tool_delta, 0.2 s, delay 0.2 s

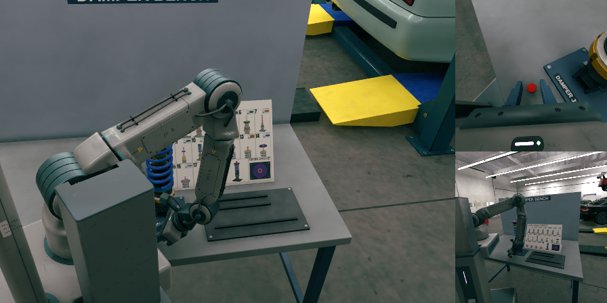R -166 1019 868, -69 71 13, 19 0 98, 36. Base. Camera 1053, 4 62 79, 100 -6 0

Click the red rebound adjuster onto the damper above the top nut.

R490500512500500500500 B500500500
